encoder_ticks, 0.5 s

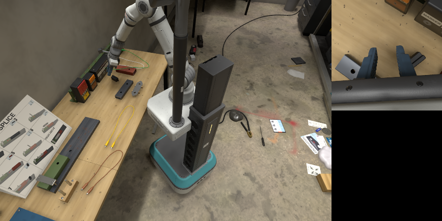R joints -23 23 120 50 27 -92, 502 275 138, 14 44 -89, 95 -30 1, 30. Torso joints 487. Base. Camera -565 578 985, 51 -37 -77, -60 -80 -2
1781,2315,3408,2612,2353,1000,30,487,0,0,2048

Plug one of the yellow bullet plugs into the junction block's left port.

1620,2314,3413,2600,2419,882,30,487,0,0,2048
